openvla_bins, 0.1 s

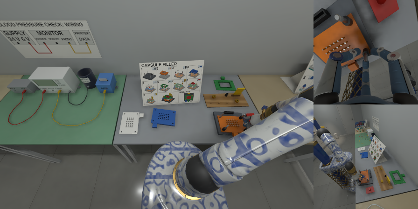R 549 142 734, 7 48 87, 49 75 -45, 29, tips 0 -23 147, 20 11 147, -19 11 147. Base. Head 0 55. Camera 751, 0 -57 -82

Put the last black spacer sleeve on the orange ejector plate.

127 114 119 127 127 124 52 128 128 128 128 128 128 128 128 128 128 128 128 128 128
